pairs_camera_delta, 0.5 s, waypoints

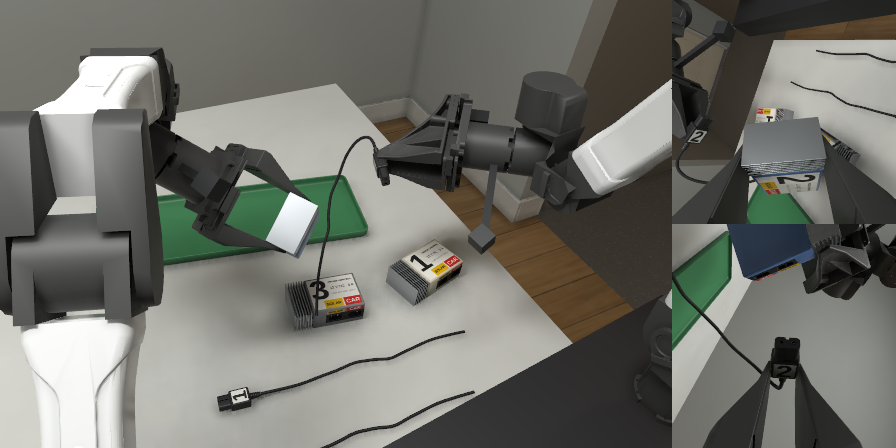R 63 -77 730, -96 -16 21, -9 -57 -82, 21. L -53 -2 661, 75 43 50, -45 89 -9, 60. Camera 667, 7 -73 -68

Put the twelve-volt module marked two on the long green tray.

R: position x=-11 y=-24 z=-7 rotation rx=-8.2 ry=+0.7 rz=+9.5 grip=-10 | L: position x=+40 y=-37 z=-15 rotation rx=-26.2 ry=-8.2 rz=-17.8 grip=-10
